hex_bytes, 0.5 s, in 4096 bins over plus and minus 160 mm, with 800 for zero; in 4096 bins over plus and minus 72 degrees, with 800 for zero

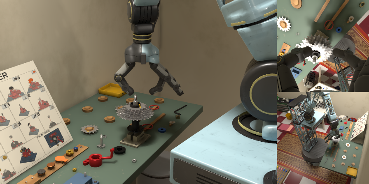R 10 458 1170, -1 100 0, 100 0 6, 50, tips 0 -38 161, 30 125 157, 0 35 162, -30 124 157. Camera 618, 0 36 93, 100 0 0

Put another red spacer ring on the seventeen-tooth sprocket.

9FF916B1C7E57B98E9B938008297ED8008008008007D77F3800800800
